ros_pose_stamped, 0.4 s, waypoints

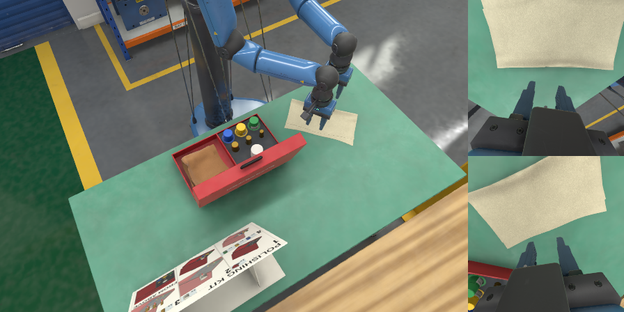R 491 -137 894, 6 1 -100, 99 12 6, 40. L 470 23 893, 6 1 -100, -99 -13 -6, 40. Base. Camera 679 -813 1843, -32 37 -88, 80 60 -4
right_pose: {position: {x: 0.4909, y: -0.1365, z: 0.8937}, orientation: {x: 0.661, y: 0.749, z: 0.021, w: 0.019}}
right_gripper: {position: 0.0397}
left_pose: {position: {x: 0.4696, y: 0.0227, z: 0.8935}, orientation: {x: -0.751, y: 0.660, z: -0.019, w: 0.024}}
left_gripper: {position: 0.0398}
base: {forward: 0.0000, left: 0.0000, turn_left: 0.000}

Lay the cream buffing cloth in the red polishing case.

right_pose: {position: {x: 0.5072, y: -0.1374, z: 0.8913}, orientation: {x: 0.593, y: 0.806, z: 0.000, w: 0.002}}
left_pose: {position: {x: 0.4606, y: 0.0076, z: 0.8916}, orientation: {x: -0.806, y: 0.591, z: 0.000, w: 0.002}}
base: {forward: 0.0000, left: -0.0001, turn_left: 0.000}
